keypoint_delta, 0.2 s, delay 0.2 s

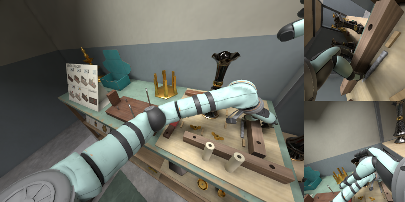R 151 21 132, -58 37 73, 75 -11 65, 81, tips 13 -10 103, 18 89 104, 3 90 105. L 354 394 261, 21 91 35, -86 0 52, 46, tips 13 -10 104, 18 -69 105, 3 -69 105. Base. Head 33 24. Camera 1229, -11 63 77, 99 17 0

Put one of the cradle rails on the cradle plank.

R500500500 L499498499496501503503501498t500500500i500499500m500500500 B500500500
